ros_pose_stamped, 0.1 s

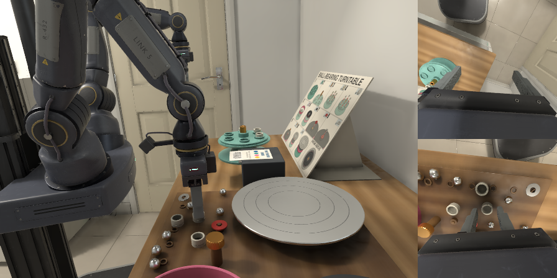R 335 -348 42, 0 0 -100, 11 99 0, 40. L 402 263 267, 0 0 -100, 0 100 0, 110. Base. Camera 282 -843 329, 17 95 -28, 98 -20 -8
right_pose: {position: {x: 0.3353, y: -0.3482, z: 0.0423}, orientation: {x: -0.054, y: -0.999, z: -0.002, w: 0.000}}
right_gripper: {position: 0.0404}
left_pose: {position: {x: 0.4017, y: 0.2629, z: 0.2667}, orientation: {x: 0.000, y: -1.000, z: 0.000, w: 0.001}}
left_gripper: {position: 0.1100}
base: {forward: 0.0000, left: 0.0000, turn_left: 0.000}

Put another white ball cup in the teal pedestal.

right_pose: {position: {x: 0.3342, y: -0.3480, z: 0.0297}, orientation: {x: -0.054, y: -0.999, z: -0.002, w: 0.000}}
left_pose: {position: {x: 0.4017, y: 0.2629, z: 0.2668}, orientation: {x: 0.000, y: -1.000, z: 0.000, w: 0.001}}
base: {forward: -0.0001, left: -0.0001, turn_left: 0.000}
